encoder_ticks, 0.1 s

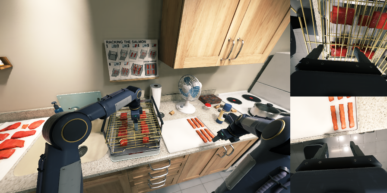R joints 34 15 -17 92 5 49 -55, 377 -553 311, 26 0 -97, 0 -100 0, 75. L joints -28 45 6 64 -21 83 128, 518 -15 402, -1 0 -100, 100 1 -1, 104. Torso joints 581. Base. Head -8 32. Camera 62 -14 887, 84 -12 -53, -14 -99 0
2436,2220,1852,3095,2102,2601,1422,75,1729,2563,2120,2774,1807,2994,3506,104,581,0,0,2048,1958,2413

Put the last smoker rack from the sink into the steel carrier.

2437,2220,1852,3095,2102,2602,1422,75,1733,2593,2115,2716,1803,3012,3487,94,581,0,0,2048,1958,2413
